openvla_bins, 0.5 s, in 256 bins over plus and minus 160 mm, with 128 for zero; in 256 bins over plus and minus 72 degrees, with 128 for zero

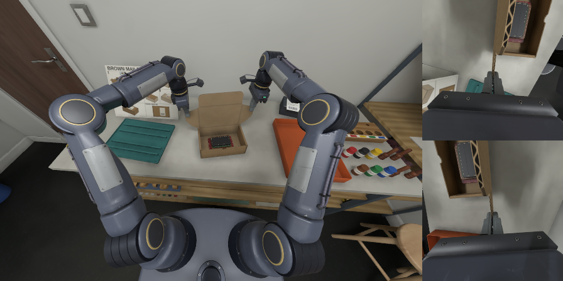R 202 -162 706, -11 60 79, -14 -80 59, 2. L -114 -129 680, 10 58 81, 14 80 -59, 2. Base. Camera 648, 0 -61 -79

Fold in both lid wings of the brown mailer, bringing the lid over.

128 136 121 128 143 148 0 131 136 122 128 112 108 0 128 128 128
